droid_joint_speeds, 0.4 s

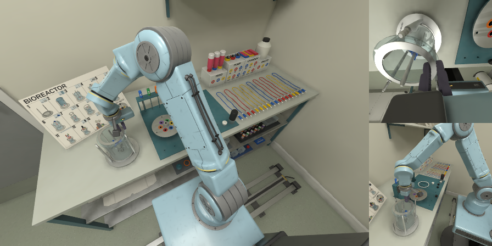R joints -8 33 28 104 -35 54 23, 500 235 174, 1 1 -100, 15 -99 -1, 11. Torso joints 528. Base. Camera 8 151 710, 56 -28 -78, -45 -90 0

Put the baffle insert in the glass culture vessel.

[0.01, 0.01, 0.01, -0.01, 0.01, 0.02, -0.02, 0.64, 0.000, 0.000, 0.000, 0.000]
